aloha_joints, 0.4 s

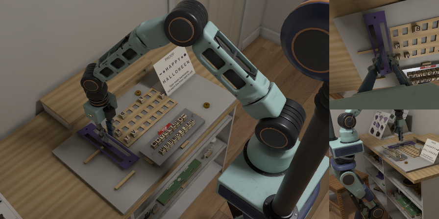R joints -10 46 16 91 -16 45 29, 539 199 91, 0 0 -100, 7 -100 0, 21. Torso joints 392. Base. Camera -126 626 1095, 44 -49 -76, -76 -65 -2
[-0.180, 0.802, 0.274, 1.588, -0.276, 0.794, 0.504, 0.15, 0.392, 0.000, 0.000, 0.000]

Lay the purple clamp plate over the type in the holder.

[-0.199, 0.835, 0.252, 1.560, -0.268, 0.778, 0.559, 0.15, 0.392, 0.000, 0.000, 0.000]
